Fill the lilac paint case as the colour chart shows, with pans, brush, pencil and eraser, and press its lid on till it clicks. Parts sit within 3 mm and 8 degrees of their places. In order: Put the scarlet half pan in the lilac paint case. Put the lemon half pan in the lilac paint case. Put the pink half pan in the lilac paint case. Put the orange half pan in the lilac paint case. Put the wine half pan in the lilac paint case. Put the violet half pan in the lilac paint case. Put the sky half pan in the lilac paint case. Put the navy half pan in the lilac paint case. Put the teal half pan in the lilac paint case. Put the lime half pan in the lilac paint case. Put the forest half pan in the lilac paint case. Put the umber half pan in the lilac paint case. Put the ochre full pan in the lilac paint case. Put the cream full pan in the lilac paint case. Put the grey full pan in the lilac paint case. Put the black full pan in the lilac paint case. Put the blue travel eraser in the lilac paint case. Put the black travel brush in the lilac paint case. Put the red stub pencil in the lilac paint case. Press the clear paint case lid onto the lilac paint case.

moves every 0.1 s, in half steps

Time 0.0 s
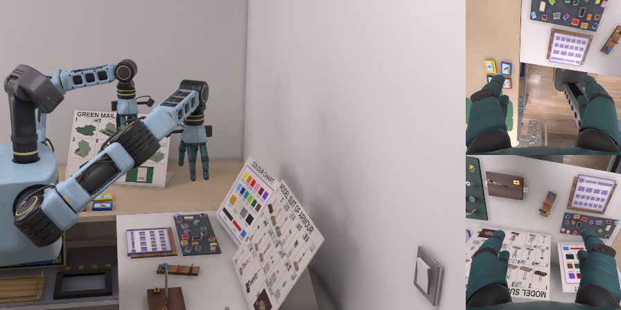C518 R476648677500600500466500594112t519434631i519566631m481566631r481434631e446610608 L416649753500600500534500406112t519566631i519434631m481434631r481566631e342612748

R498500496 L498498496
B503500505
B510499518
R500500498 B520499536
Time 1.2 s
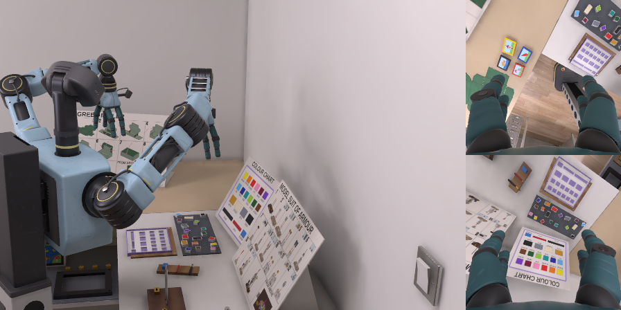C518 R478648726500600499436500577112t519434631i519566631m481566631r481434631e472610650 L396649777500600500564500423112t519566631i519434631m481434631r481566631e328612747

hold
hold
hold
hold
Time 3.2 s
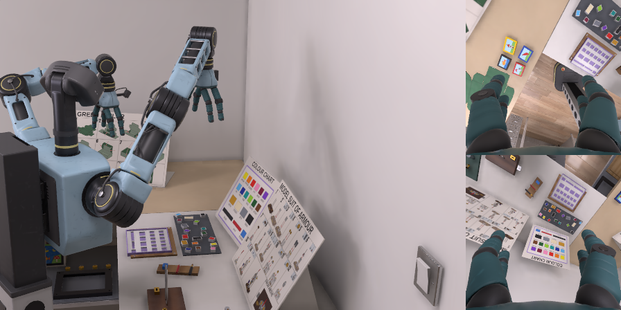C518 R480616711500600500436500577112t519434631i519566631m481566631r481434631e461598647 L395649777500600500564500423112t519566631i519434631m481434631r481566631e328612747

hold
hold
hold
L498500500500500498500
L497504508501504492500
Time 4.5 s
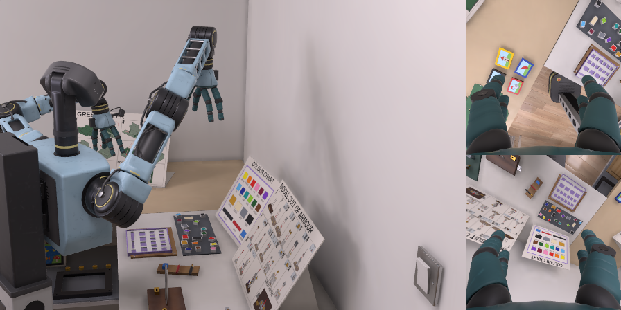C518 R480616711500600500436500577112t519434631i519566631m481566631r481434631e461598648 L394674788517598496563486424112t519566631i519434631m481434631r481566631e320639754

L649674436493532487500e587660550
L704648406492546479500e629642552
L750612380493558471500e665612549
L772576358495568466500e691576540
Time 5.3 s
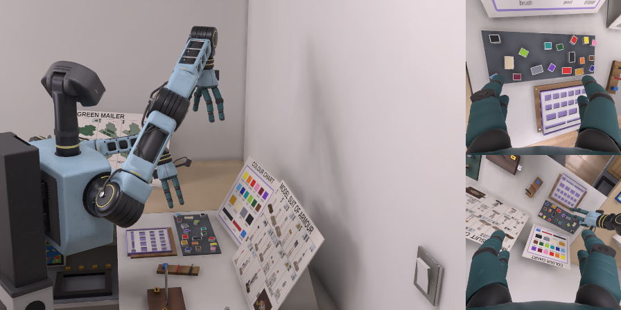C518 R481616711500600500436500577112t519434631i519566631m481566631r481434631e461598647 L460705753531592478507474404112t519566631i519434631m481434631r481566631e367667764

L651496351534562481500e654452473
L617496376535552485500e628448468
L587496403533542487500e599450468
L560496430525532492500e570462473
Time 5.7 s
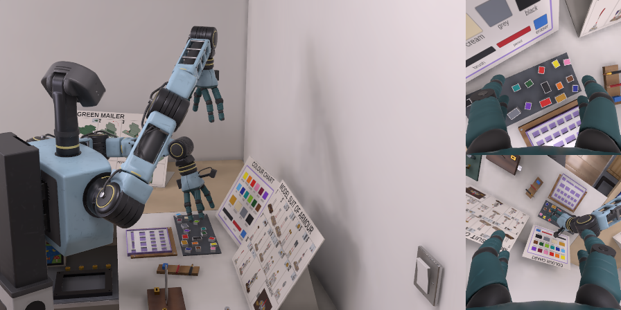C518 R481616711500600500436500577112t519434631i519566631m481566631r481434631e461598647 L480705733532593484476492403112t519566631i519434631m481434631r481566631e389660760

L534498457518520494500e542474482
R498500496 L518498476
hold
hold
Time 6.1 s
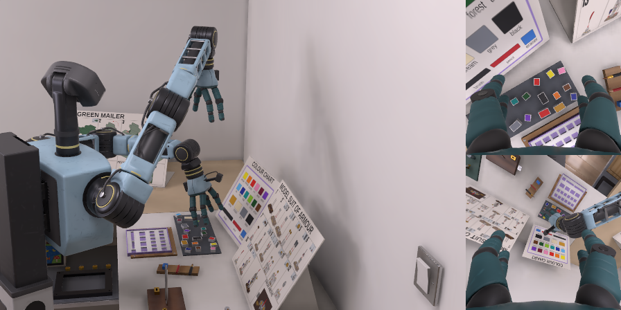C518 R481616711500600500436500577112t519434631i519566631m481566631r481434631e461598647 L485705727533594488467500406112t519566631i519434631m481434631r481566631e394657758

L498498498500500498500
L498498498
hold
L500500498t500492500i500508500m500508500r500492500
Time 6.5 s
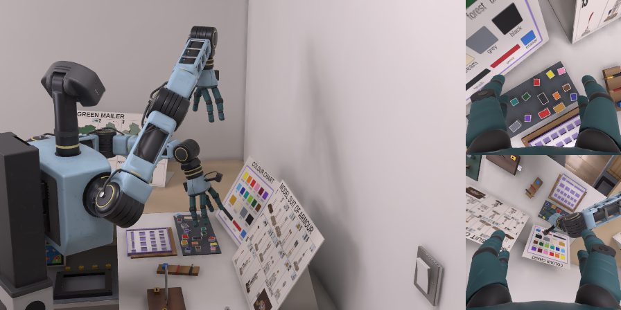C518 R481616711500600500436500577112t519434631i519566631m481566631r481434631e461598647 L485705727534593488467500406112t519566631i519434631m481434631r481566631e394657758

L502502500t500488500i500512500m500512500r500488500
L506504499t500489500i500512500m500512500r500488500
L506506501t500489500i500511500m500511500r500489500
L508506501t500489500i500511500m500511500r500489500
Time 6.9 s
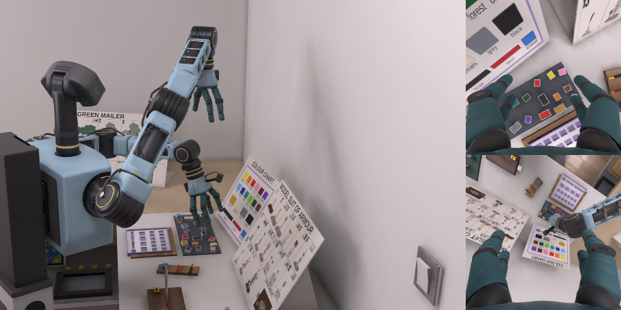C518 R481616711500600500436500577112t519434631i519566631m481566631r481434631e461598647 L486706728534593488467500406089t519552631i519447631m481447631r481553631e394657758

L508506501t500489500i500511500m500511500r500489500
L508506501t500489500i500511500m500511500r500489500
L508508501t500489500i500511500m500511500r500489500
L508508499t500489500i500511500m500511500r500489500
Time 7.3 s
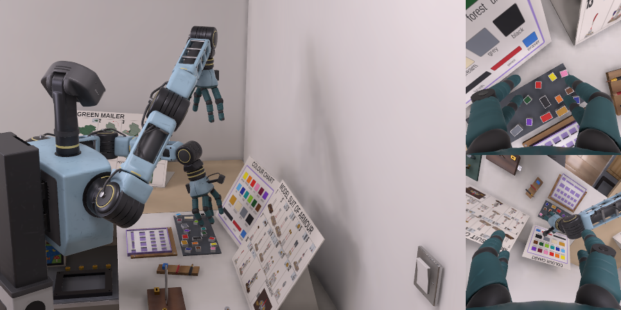C518 R481616711500600500436500577112t519434631i519566631m481566631r481434631e461598647 L487707728534593488467500406062t519538631i519460631m481460631r481540631e395657757

L508510501t500488500i500511500m500511500r500489500
L508512501t500488500i500512500m500512500r500488500
L508516501t500489500i500512500m500512500r500488500
L508520501t500494500i500508500m500511500r500492500
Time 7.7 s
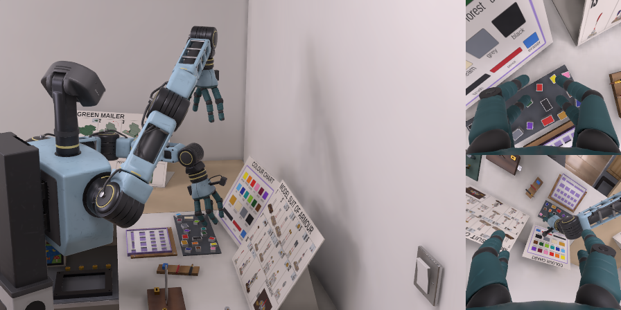C518 R481616711500600500436500577112t519434631i519566631m481566631r481434631e461598647 L489709729534593488467500406035t519524632i519473632m481473632r481527632e396658756

L508524501t500496499i500506499m500506499r500494499
L510524501t500496499i500505499m500505499r500495499
L510526501t500499500i500502500m500502500r500498500
L510526503t500497500i500505499m500505499r500495499
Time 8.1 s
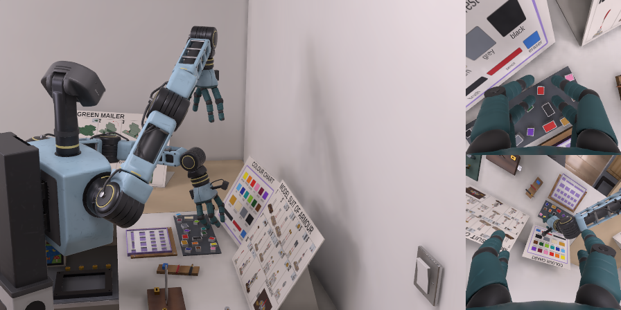C518 R481616711500600500436500577112t519434631i519566631m481566631r481434631e461598647 L490713729534593488467500406024t519519631i519479631m481480631r481521631e398660755

L508526503t500501500i500501500m500501500r500499500
L508524503t500501500m500499500
L508522501
L506520499m500499500
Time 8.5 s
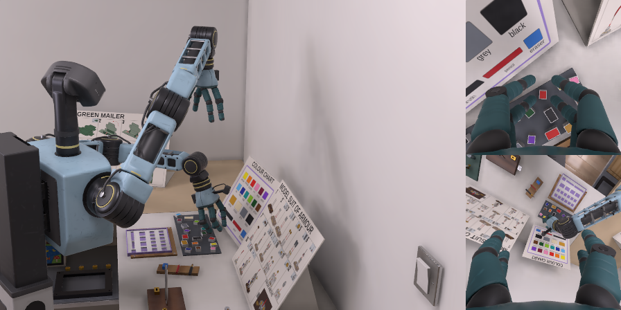C518 R481616711500600500436500577112t519434631i519566631m481566631r481434631e461598647 L492717730534593488467500406023t519520631i519481631m481481631r481519631e399662754

L502516500
L500514498
L498512498
L498510498
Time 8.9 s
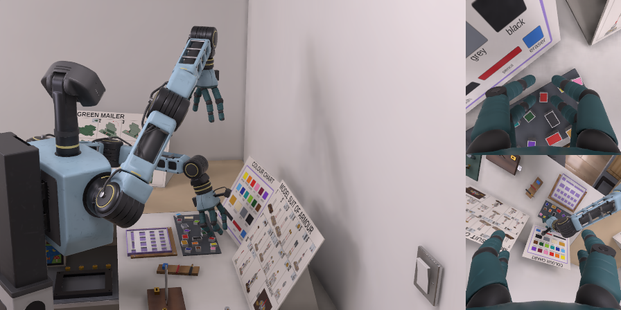C518 R481616711500600500436500577112t519434631i519566631m481566631r481434631e461598647 L492719730534593488467500406023t519520631i519480631m481480631r481520631e399663753

L498510498
L500510498
L500512498
L500510498
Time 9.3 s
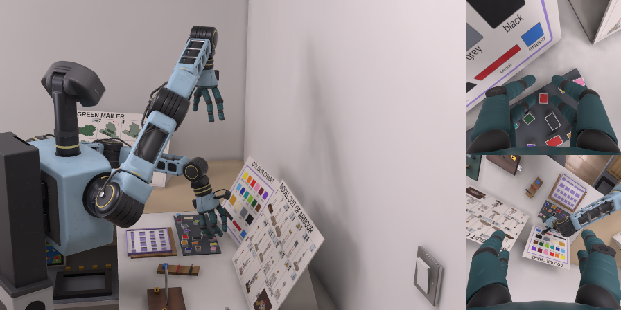C518 R481616711500600500436500577112t519434631i519566631m481566631r481434631e461598647 L492721730534593488467500406023t519520631i519480631m481480631r481520631e399664753

hold
hold
L498500498
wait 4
L498498498
hold
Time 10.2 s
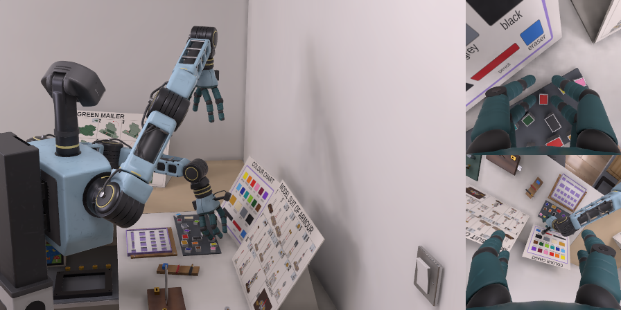C518 R481616711500600500436500577112t519434631i519566631m481566631r481434631e461598647 L492722730534593488467500406023t519520631i519480631m481480631r481520631e399664753

hold
L498508498500496500500
L498520498500494500500
L498526498
L498524498
